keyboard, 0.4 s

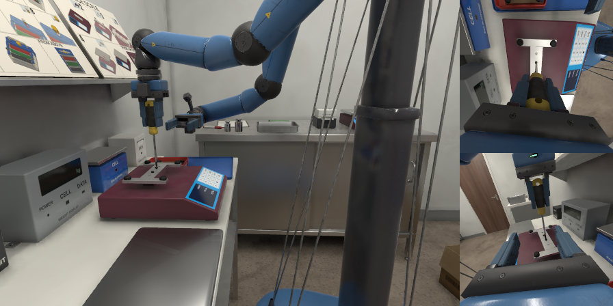R -179 152 976, -25 6 -97, -97 0 25, 70. L -232 119 845, 0 100 0, 97 0 -23, 31. Base. Camera 363, 0 25 97, 100 1 0

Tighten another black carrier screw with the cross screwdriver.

L> a1 f7 e22 x31
